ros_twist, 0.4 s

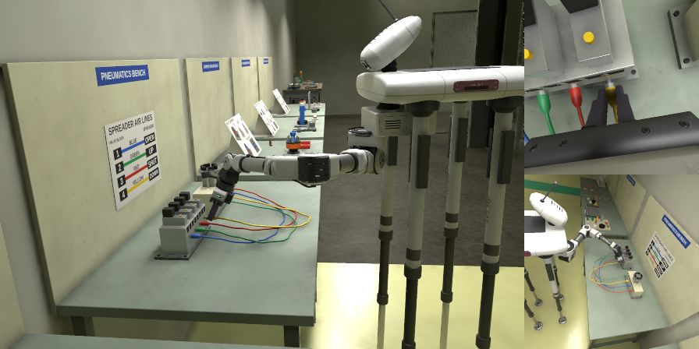R 813 -1 869, 44 -7 -90, -15 -99 0, 15. Base. Camera 622 1487 1420, 0 -97 -26, -100 2 -5

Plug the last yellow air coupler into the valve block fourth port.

twist: {linear: {x: 0.020, y: -0.004, z: 0.001}, angular: {x: 0.00, y: 0.00, z: 0.00}}
gripper: {position: 0.000}
cmd_vel: {linear: {x: 0.000, y: 0.000}, angular: {z: 0.000}}
